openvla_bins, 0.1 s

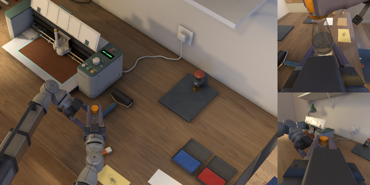R -170 63 1786, -6 -77 63, 100 -1 8, 31. L -173 136 1874, 76 63 16, -44 68 -58, 60. Camera 1643, 5 -63 -77

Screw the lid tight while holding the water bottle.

128 128 128 127 141 144 66 128 128 128 128 128 128 159
